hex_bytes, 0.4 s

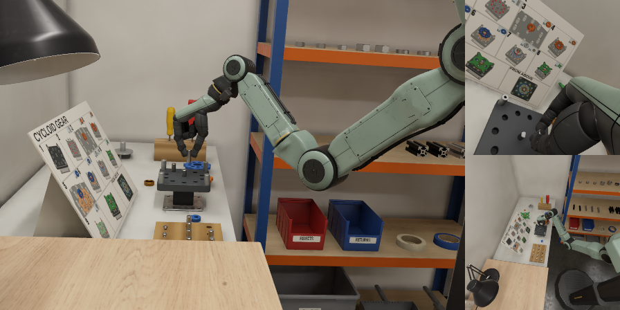R -97 333 1259, 1 100 -1, -98 1 21, 0, tips 19 43 149, 22 68 150, 8 54 76, -14 51 68. Base. Camera 487, 2 26 97, 100 -7 0

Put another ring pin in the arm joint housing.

64B90795E800800800FFF800800800800800800800800800800800800800800800
